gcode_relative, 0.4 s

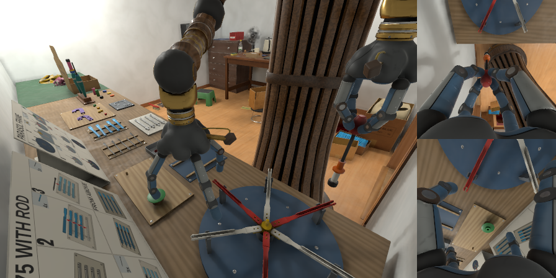R 615 -258 123, 0 0 -100, 80 -60 0, 168, tips 0 -94 179, 141 0 162, 0 94 179, -146 0 158. L 414 114 261, 0 0 -100, 37 -93 0, 19, tips 0 18 179, 19 0 178, 0 -20 179, -19 0 179. Base. Camera 930 -41 484, -76 -37 -53, -41 91 -5

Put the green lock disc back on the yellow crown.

T1 G91 G1 X16.9 Y-83.9 Z-25.6 A0.0 B0.0 C19.9 S140.2
T1 M100 (thumb) 0.0 9.5 0.0
T1 M100 (middle) 0.0 -15.0 -0.3
T2 G91 G1 X0.1 Y-0.8 Z0.1 A0.0 B0.0 C0.0 S3.8
